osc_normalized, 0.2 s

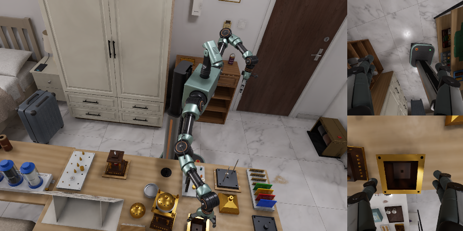R 355 -766 113, 0 0 -100, 96 29 0, 121, tips 0 -70 146, 12 68 147, -12 69 147. L 314 325 331, 0 0 -100, 0 -100 0, 126, tips 0 75 145, 12 -74 147, -12 -74 147. Base. Camera 322 -1370 1377, -24 70 -67, 91 39 9

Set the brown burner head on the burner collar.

[-0.033, -0.040, -0.054, 0.007, 0.001, -0.045, -1.00, 0.000, -0.020, -0.004, 0.000, 0.026, -0.004, 0.000, 0.016, -0.003, 0.000, 0.000, 0.000, 0.000, 0.000, 0.000, -1.00, 0.000, 0.000, 0.000, 0.000, 0.000, 0.000, 0.000, 0.000, 0.000, 0.000, 0.000, 0.000]
